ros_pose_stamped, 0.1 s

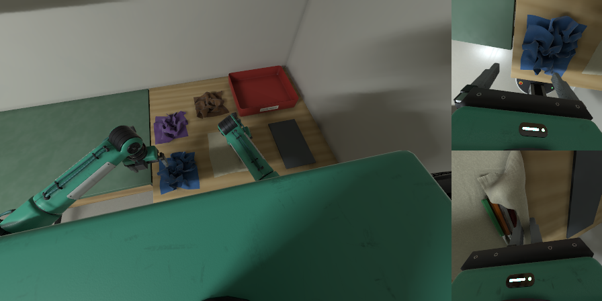R 528 -209 45, 0 -44 -90, -1 -90 44, 14. L 450 224 160, 0 1 -100, 0 -100 -1, 110. Base. Head -12 62. Camera 117 -12 832, 45 -10 -89, -21 -98 0
right_pose: {position: {x: 0.5282, y: -0.2086, z: 0.0452}, orientation: {x: 0.974, y: -0.004, z: 0.001, w: 0.226}}
right_gripper: {position: 0.0135}
left_pose: {position: {x: 0.4496, y: 0.2243, z: 0.1598}, orientation: {x: -1.000, y: 0.000, z: 0.001, w: 0.003}}
left_gripper: {position: 0.1100}
base: {forward: 0.0000, left: 0.0000, turn_left: 0.000}
head: {pan: -0.215, tilt: 1.089}

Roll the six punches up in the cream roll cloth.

right_pose: {position: {x: 0.5276, y: -0.2133, z: 0.0420}, orientation: {x: 0.987, y: -0.004, z: 0.001, w: 0.162}}
right_gripper: {position: 0.0087}
left_pose: {position: {x: 0.4495, y: 0.2244, z: 0.1599}, orientation: {x: -1.000, y: 0.000, z: 0.001, w: 0.003}}
base: {forward: 0.0000, left: 0.0002, turn_left: 0.000}
